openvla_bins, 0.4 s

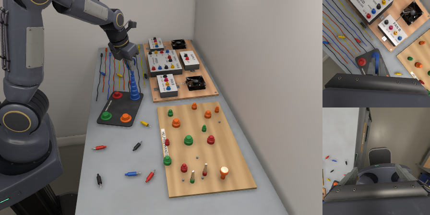R -422 121 416, 3 76 64, -90 31 -32, 110. L -124 -166 983, 21 59 78, 78 38 -50, 6. Base. Camera 671, -3 -76 -64

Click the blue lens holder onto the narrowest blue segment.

128 128 128 128 128 128 255 128 135 134 128 128 128 1 128 128 128
